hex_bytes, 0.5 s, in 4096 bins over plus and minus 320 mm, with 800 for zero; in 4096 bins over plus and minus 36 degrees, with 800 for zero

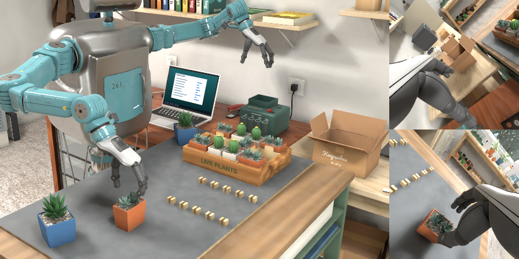R -164 574 1039, 0 100 0, 83 0 -56, 62, tips 15 8 124, 21 85 125, 4 86 125. L 244 431 1802, 0 100 0, -80 0 60, 96, tips 15 12 123, 21 -106 124, 4 -106 125. Base. Camera 695, 0 37 93, 100 -1 0

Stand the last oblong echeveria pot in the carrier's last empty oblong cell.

7FE8018EF8008008005AD800800800800800800800800800800800800800800800000800800800800800800800800800800800800
